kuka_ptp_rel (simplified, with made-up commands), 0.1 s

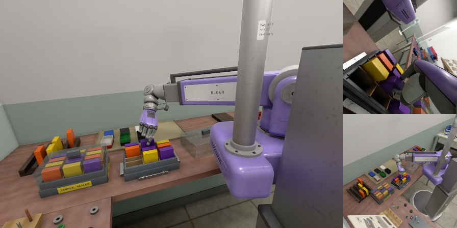R joints -56 84 57 40 -104 -143, 218 463 105, -15 32 -94, -96 -27 6, 2, tips 15 31 122, 16 63 122, 7 32 70, -8 29 64, -17 31 56. Torso joints 697. Base. Camera -406 340 441, 95 2 -33, 0 -100 -5

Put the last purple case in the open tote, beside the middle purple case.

PTP_REL {A1 -0.02, A2 -0.47, A3 -0.5, A4 -0.08, A5 0.61, A6 -0.51}
GRIP(0.0)
SET_thumb({thumb_x -0.3, thumb_y -1.1, thumb_z 0.3})
